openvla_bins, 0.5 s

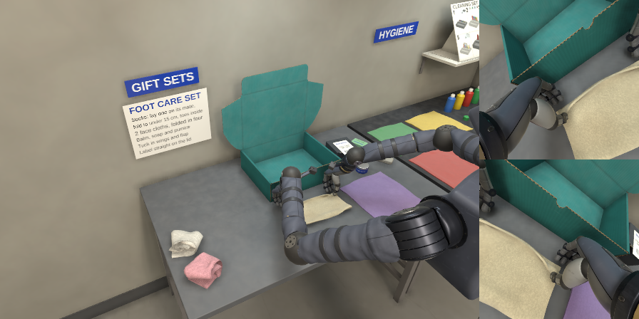R 397 137 1473, 3 93 37, -45 -32 83, 26, tips 15 26 124, 21 67 125, 4 67 125, -12 68 121, -28 70 109. L 207 189 1409, 23 87 44, 36 34 -87, 26, tips 15 -26 124, 21 -67 125, 4 -67 125, -13 -68 122, -28 -69 109. Base. Camera 1809, -3 -81 -58

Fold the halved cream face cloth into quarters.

125 119 130 147 121 136 67 128 128 128 128 128 128 128 128 128 128 128 128 128 128 128 125 120 131 148 123 137 69 128 128 128 128 128 128 128 128 128 128 128 128 128 128 128 128 128 128
